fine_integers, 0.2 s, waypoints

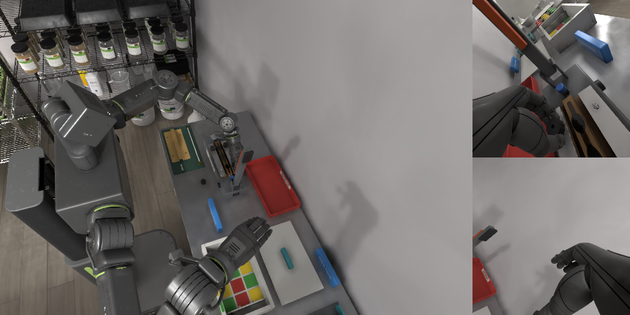R 379 -370 1343, 44 23 -87, 76 41 50, 81, tips 13 -10 103, 18 89 104, 3 90 105, -11 90 102, -24 88 86. L 551 91 934, 0 3 -100, -14 99 3, 17, tips 12 -25 104, 20 -55 105, 5 -54 105, -8 -34 50, -18 -33 45. Base. Camera 233 -575 1978, 26 54 -80, 93 -35 7
37920,-36971,134314,14404,24004,6444,8060,1254,-1038,10328,1775,8900,10427,331,8963,10528,-1054,8991,10218,-2366,8785,8576,55113,9110,93385,-2195,31276,430,1689,1235,-2472,10400,1983,-5453,10500,520,-5390,10483,-807,-3397,4976,-1765,-3315,4528,0,0,0

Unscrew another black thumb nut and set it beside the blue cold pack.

38073,-37122,134257,14528,24053,6387,8060,1252,-1034,10329,1776,8898,10428,330,8961,10528,-1056,8989,10218,-2367,8784,8577,55077,9037,93395,-8989,30109,156,209,1512,-4463,9699,1810,-4398,10204,510,-4401,10089,-811,-3402,4836,-1750,-3312,4417,49,-39,11
